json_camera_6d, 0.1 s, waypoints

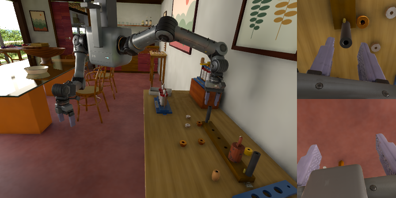R -501 141 935, -4 92 40, -88 -22 42, 94. L 355 20 865, -4 92 40, -97 -12 19, 40. Base. Camera 1303, 4 -92 -40
{"right": {"position": [-0.501, 0.141, 0.935], "rotation": [-0.470, 0.336, -0.816, -0.882, -0.216, 0.419], "gripper": 0.094}, "left": {"position": [0.355, 0.020, 0.865], "rotation": [-0.226, 0.379, -0.897, -0.973, -0.123, 0.193], "gripper": 0.040}, "base": [0.000, 0.000, 0.000]}

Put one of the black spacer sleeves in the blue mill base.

{"right": {"position": [-0.501, 0.141, 0.936], "rotation": [-0.470, 0.336, -0.816, -0.882, -0.216, 0.419], "gripper": 0.094}, "left": {"position": [0.355, 0.035, 0.871], "rotation": [-0.227, 0.379, -0.897, -0.973, -0.124, 0.194], "gripper": 0.040}, "base": [0.000, 0.000, 0.000]}
